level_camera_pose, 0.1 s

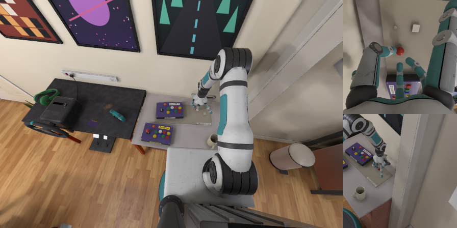R 215 911 575, 1 100 0, -80 0 -60, 32, tips 0 -27 146, 110 -36 132, 14 18 146, -13 18 146, -112 -36 130. Camera 971, 0 87 48, 100 0 0
R554728394501600500420500440032t500500500i500500500m500500500r500500500l500500500

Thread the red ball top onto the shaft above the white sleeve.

R554728394501600500420500440034i503499497l500500499
